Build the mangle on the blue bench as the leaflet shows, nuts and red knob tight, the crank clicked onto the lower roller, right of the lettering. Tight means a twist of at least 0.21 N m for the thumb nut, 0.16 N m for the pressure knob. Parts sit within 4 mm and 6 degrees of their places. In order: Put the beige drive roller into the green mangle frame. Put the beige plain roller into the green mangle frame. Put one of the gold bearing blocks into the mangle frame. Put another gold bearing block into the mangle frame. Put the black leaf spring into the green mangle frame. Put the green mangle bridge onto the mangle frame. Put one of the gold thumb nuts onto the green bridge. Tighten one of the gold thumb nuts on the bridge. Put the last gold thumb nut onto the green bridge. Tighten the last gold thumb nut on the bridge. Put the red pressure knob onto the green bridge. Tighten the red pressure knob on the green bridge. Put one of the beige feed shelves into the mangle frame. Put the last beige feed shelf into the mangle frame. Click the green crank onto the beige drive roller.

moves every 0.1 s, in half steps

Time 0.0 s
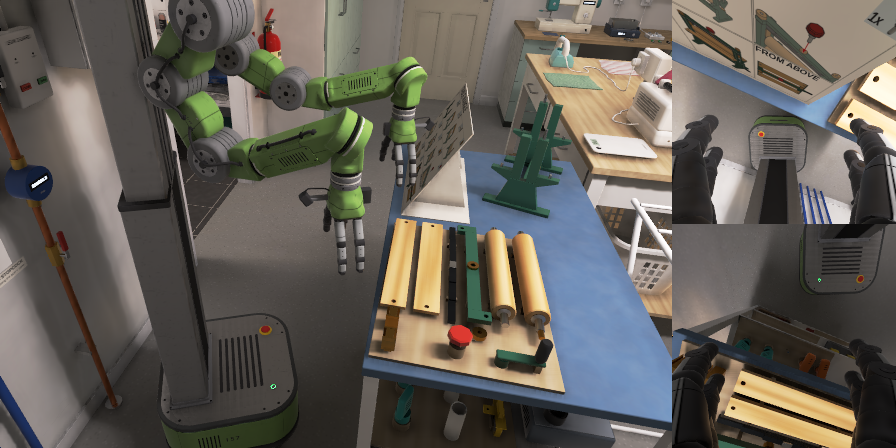C534 R508642448500600500477500597126t518426647i518574647m482574647r482426647e440604475 L546642538500600500523500403126t518574647i518426647m482426647r482574647e473594557

R497498500 L497498500t500499500i500501500m500501500r500499500
R512496494500494500500 L481498506t500494500i500506500m500506500r500494500
R533494484502486501500 L458498512t500488500i500512500m500512500r500488500
R555492470504476501500t500506500i500494500m500494500r500506500 L436500521t500488500i500512500m500512500r500488500
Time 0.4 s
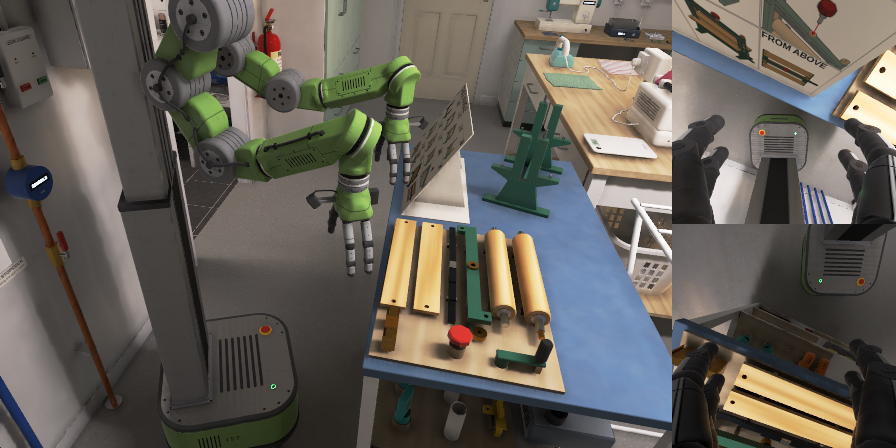C534 R511642447499600501473499596126t518426647i518574647m482574647r482426647e444604474 L542642539500600500523500403120t518568647i518432647m482432647r482568647e469596558

R570488459504468501500t500512500i500489500m500489500r500511500 L424502532500496500500t500491500i500511500m500511500r500489500
R579486450504462501500i500489500m500489500r500511500 L424504549500490500500t500494500i500511500m500511500r500489500
R582486446504460501500t500509499i500489499m500489499r500511499 L432506565500486503500t500495500i500511500m500511500r500489500
R583486438504458501500t500506500i500489500m500489500r500511500 L446508580500480503500t500495500i500511500m500511500r500489500
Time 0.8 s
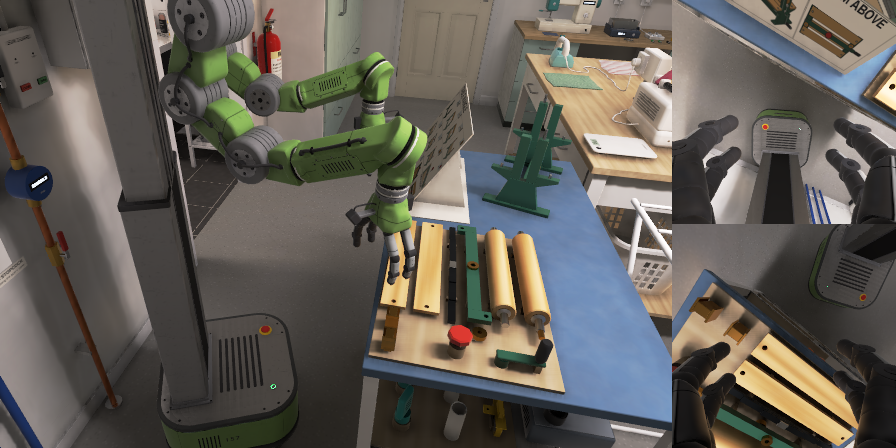C534 R530639435496600505446494584104t518440647i518559647m482559647r482441647e462599465 L526642550501600500530499405093t518557647i518448647m482448647r482552647e455601563

R580486432504458501500t500506500i500489500m500489500r500511500 L460512594500474503500t500494500i500511500m500511500r500489500
R572484426503458502500t500506500i500488500m500488500r500512500 L471514604502470501500t500492500i500511500m500511500r500489500
R562484419503456502500t500506500i500489500m500489500r500511500 L474512606502468501500t500492500i500511500m500511500r500489500
R553486410503456502500t500507500i500489500m500489500r500511500e573434441 L473512608502468501500t500491500i500512500m500512500r500488500e488506514
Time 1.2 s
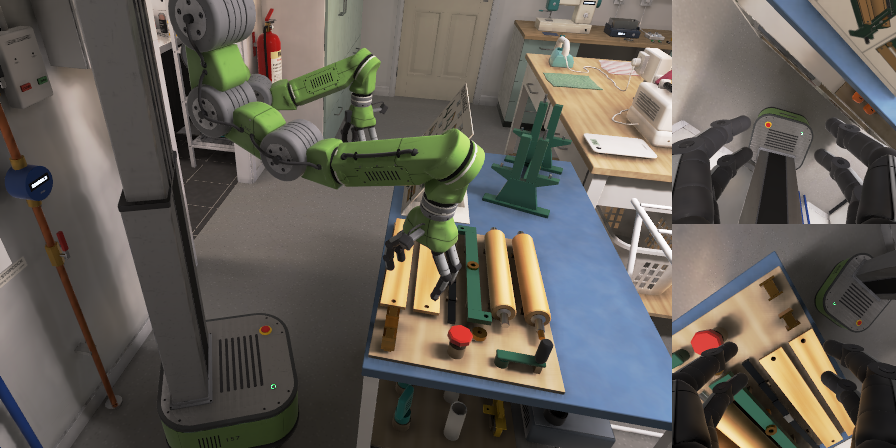C534 R544637419491599507423488563083t518447647i518546647m482546647r482454647e482590453 L520645571500600499550499413072t518548647i518460647m482460647r482540647e447604569

R546486407502456501500t500508500i500488500m500488500r500512500 L473512608502468501500t500491500i500512500m500512500r500488500
R538484404502458501500t500509500i500495500m500495500r500505500 L473514608500470500500t500491500i500510500m500510500r500490500
R530486401500458503500t500509500i500495500m500495500r500505500 L470516609502470501500t500491500i500505500m500505500r500495500
R524486407499462502500t500509500i500497500m500497500r500503500 L467516606502468501500t500488500i500503500m500503500r500497500
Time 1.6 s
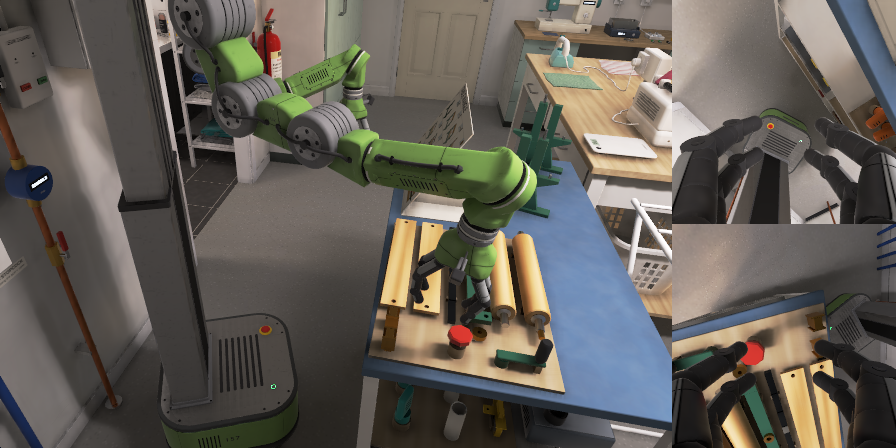C534 R552634399485599506408483536064t518458647i518538647m482538647r482462647e496576440 L515648593500600499568499427050t518537647i518470647m482470647r482530647e443605574

R519488418499468502500t500501500i500498500m500498500r500502500 L462518603502468501500t500495499i500509498m500509498r500491498
R512490438500476500500t500511499i500480496m500480496r500520496 L452522596502468501500t500481495i500529490m500529490r500471490
R507492459498482499500t500503500i500499500m500499500r500501500 L442524589500468503500t500497500i500500499m500500499r500500499
R501496478498490499500t500509499i500489498m500489498r500511498 L436528587500468503500t500499501i500493502m500493502r500507502
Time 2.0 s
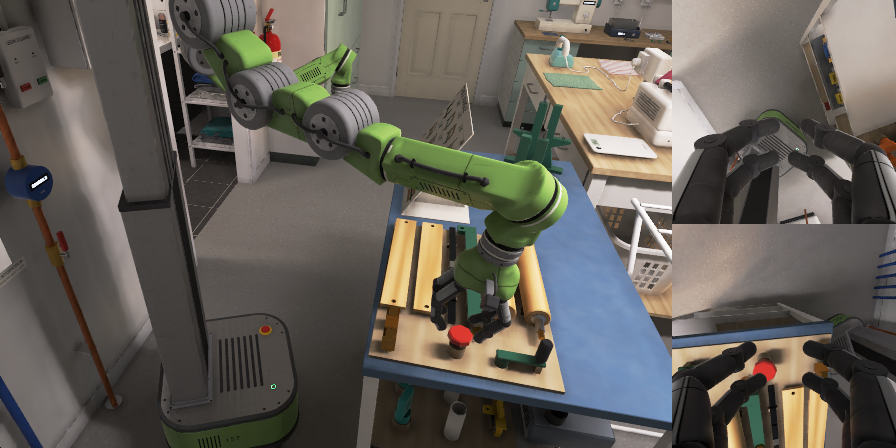C534 R555633387482598505404482521047t518465646i518528646m482528646r482472646e503566430 L505653613499600499583500444024t518524645i518484643m482484643r482516643e440607577

R499496492t500499500i500509501m500509501r500491501 L433530585500468503500
L432532582500468503500
L431532581499466504500
L430534578498468503500
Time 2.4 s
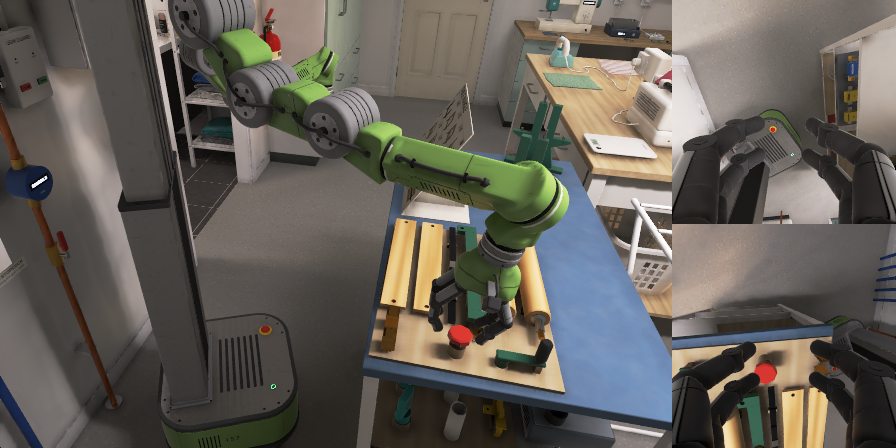C534 R555633386483598504404482520054t518465646i518535646m482535646r482465646e504566430 L491660630498600497594501466039t518528647i518473647m482473647r482527647e436609580

L430536571499468502500
L426544556500470503500
L424552539499472504500
L421560522498474503500
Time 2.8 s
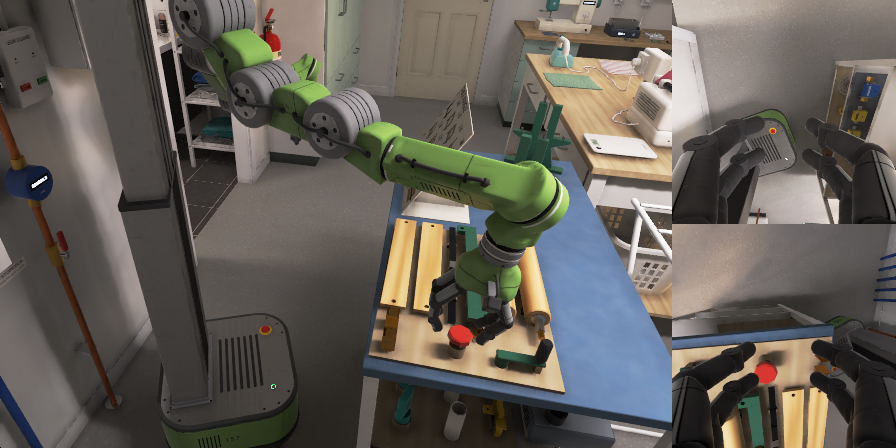C534 R555633386483598504404482521055t518465646i518535646m482535646r482465646e504566430 L475670640497600494599502486040t518528647i518473647m482473647r482527647e433611581

L420568510498474503500
L420572500498474503500
L419572497498476503500
L417574496496476502500
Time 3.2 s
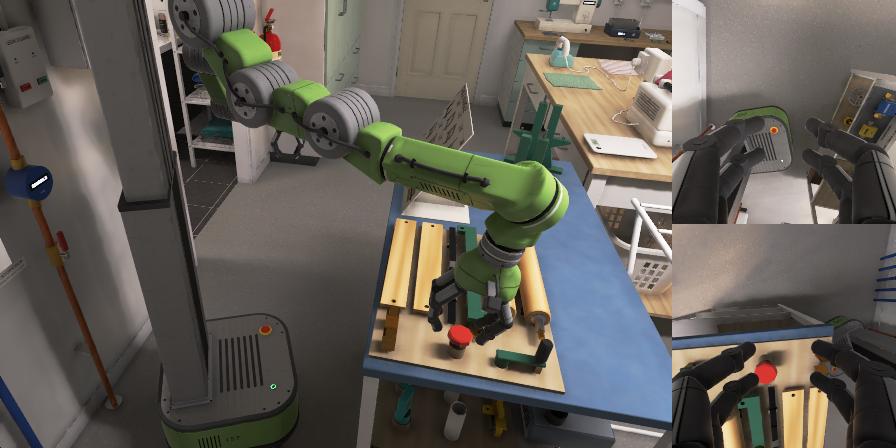C534 R555633386483598504404483521055t518465646i518535646m482535646r482465646e504566430 L459685640496599490600504505040t518528647i518473647m482473647r482527647e428614577

L417574496496474502500
L421574493496476502500
L426574487496478502500
L432574474496478502500
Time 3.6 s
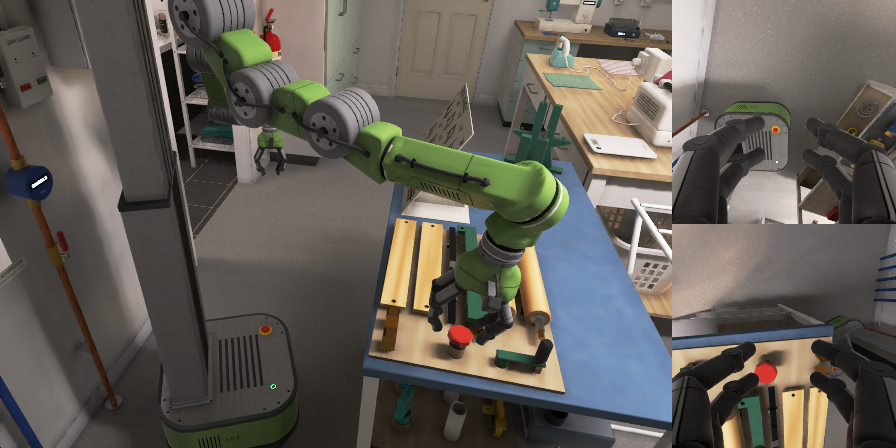C534 R555633386483598504404483521055t518465646i518535646m482535646r482465646e504566430 L443701637498599486597506522040t518528647i518473647m482473647r482527647e426616575

L439574462496480502500
L446574452496482502500
L452574444496484502500
L457570443496486502500
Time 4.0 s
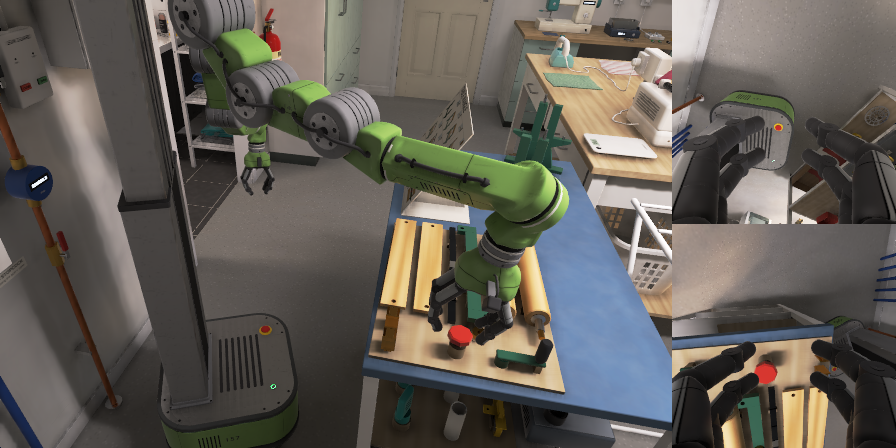C534 R555633386483598504404482521055t518465646i518535646m482535646r482465646e504566430 L432716626499598482594508534040t518528647i518473647m482473647r482527647e424617572

L464562450496488502500e498510486
L472548463496490502500
L481532475499494502500
L489516488500496500500
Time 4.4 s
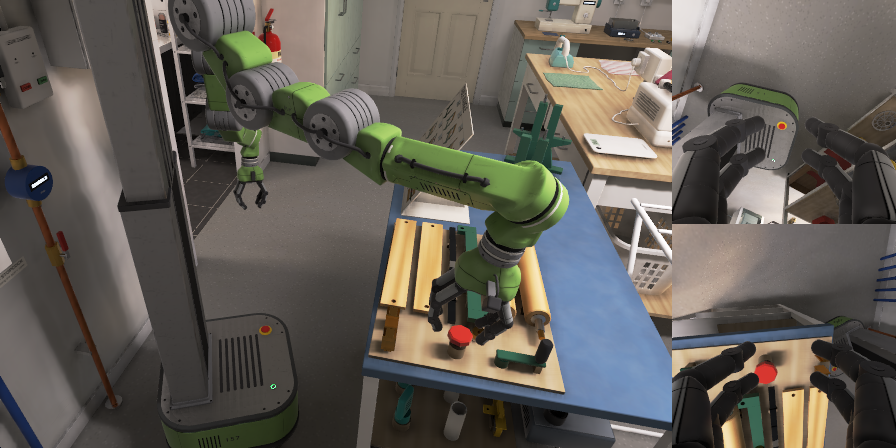C534 R555633386483598504404483521055t518465646i518535646m482535646r482465646e504566430 L427725619499598480591509540040t518528647i518473647m482473647r482527647e424618570

L495508494
hold
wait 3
L497500500
R495496504 L496500502
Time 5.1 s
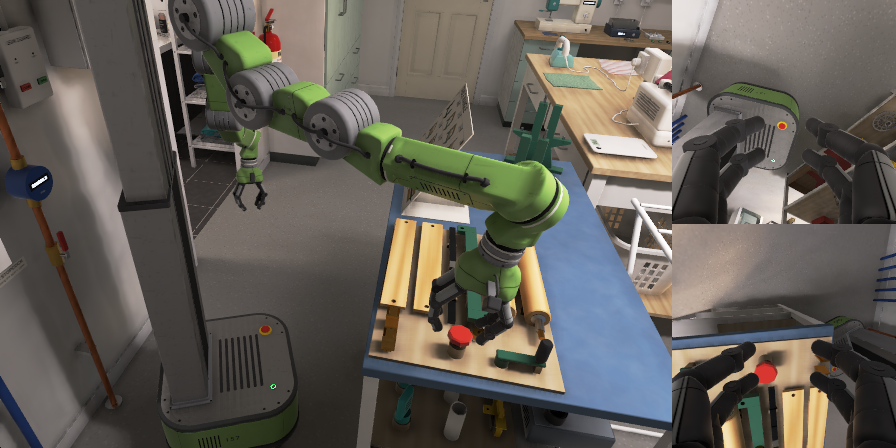C534 R555633386483598504404482521055t518465646i518535646m482535646r482465646e504566430 L427726618499598480591509540040t518528647i518473647m482473647r482527647e424618570

hold
hold
hold
hold
B505503500
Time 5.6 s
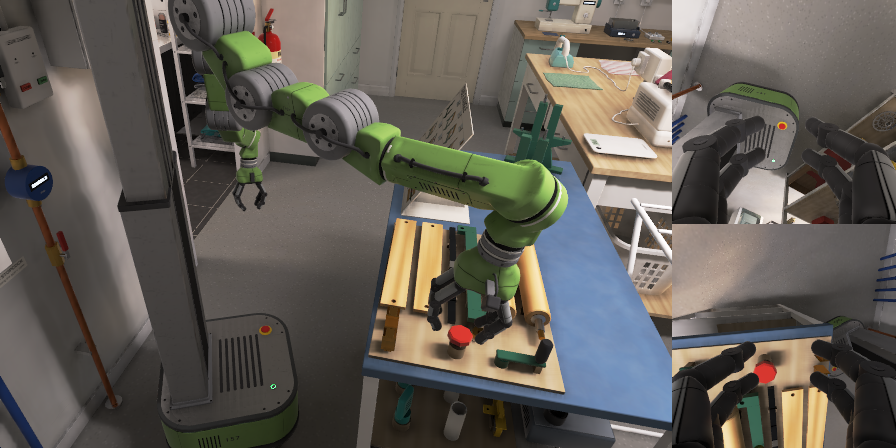C534 R555633386483598504404483521055t518465646i518535646m482535646r482465646e504567430 L427726619499598480591509540040t518528647i518473647m482473647r482527647e424618570

B513508500
R499496504 B522515500
L503504507499500502500 B530520500
B538525500
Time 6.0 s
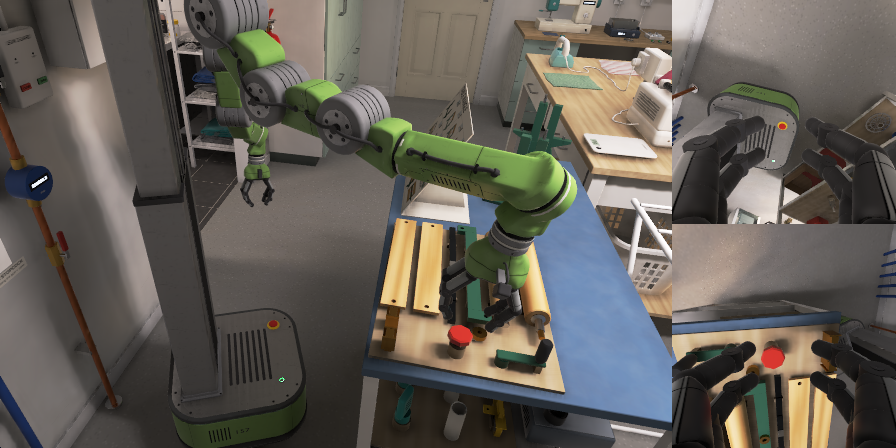C534 R562632395483599504404483521055t518465646i518535646m482535646r482465646e510567437 L434726627499598480591509540040t518528647i518473647m482473647r482527647e431618578

B545529500
L502500501 B550533500
B554535500
B557537499
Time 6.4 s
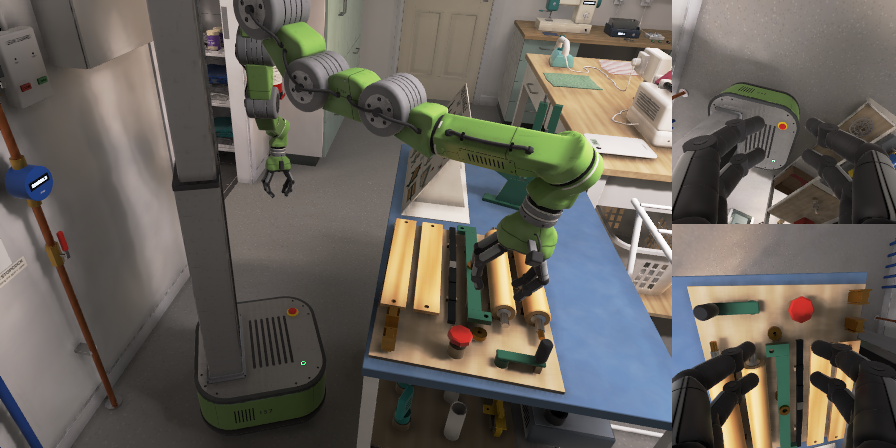C534 R581633414483598504404483521055t518465646i518535646m482535646r482465646e527567455 L452726646499598480591510540040t518528647i518473647m482473647r482527647e448618595

B558538499
B558538500
B557537500
B554535500
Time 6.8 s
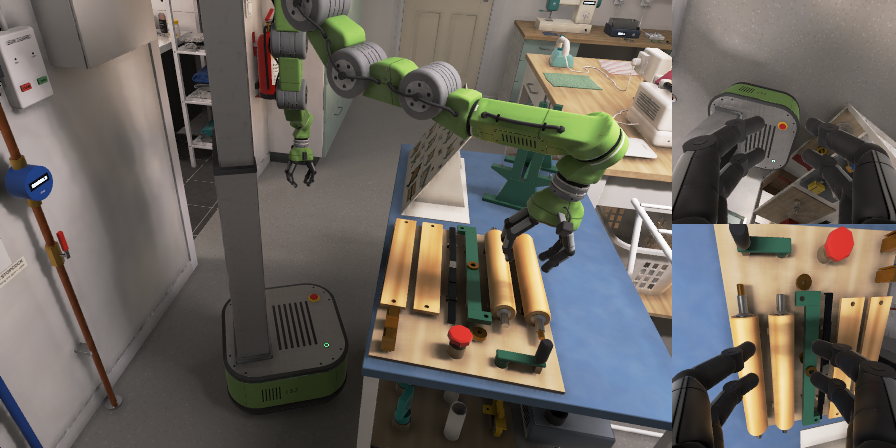C534 R601633434483598504404482521055t518465646i518535646m482535646r482465646e547566475 L473726667499598479591510540040t518528647i518473647m482473647r482527647e468618616

B550532500
B545529500
B539525500
B531520500
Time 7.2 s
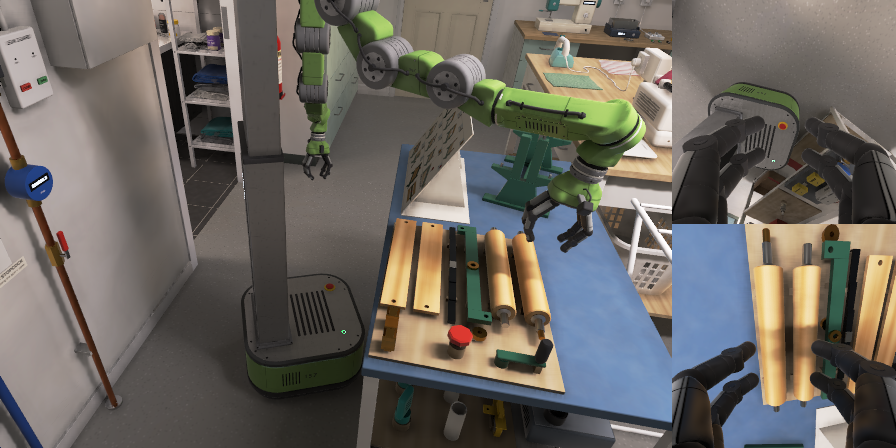C534 R616633450483598504404482521055t518465646i518535646m482535646r482465646e563567492 L488726682499598479591510540040t518528647i518473647m482473647r482527647e484618632

B522515500
B514509500
hold
hold
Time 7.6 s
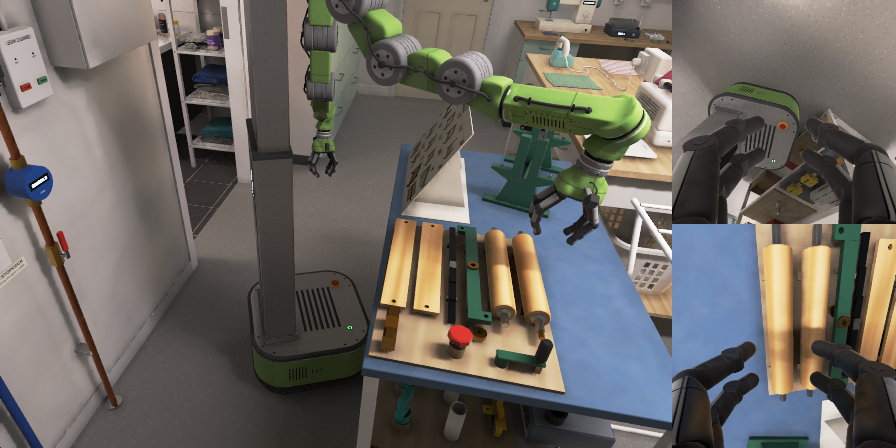C534 R620632454483598504404482521055t518465646i518535646m482535646r482465646e568567498 L492726687499598479591510540040t518528647i518473647m482473647r482527647e489618638

hold
hold
hold
R503498507
